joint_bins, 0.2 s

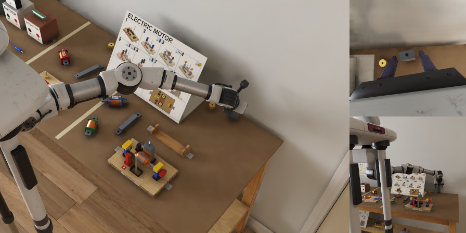R joints 17 90 114 41 108 62 -79, 930 -385 882, 58 9 -81, 17 -99 0, 58. Torso joints 684. Base. Camera -203 -895 2277, 52 37 -77, 63 -78 5

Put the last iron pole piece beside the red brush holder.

131 124 127 119 127 125 133 134 128 128 128 128
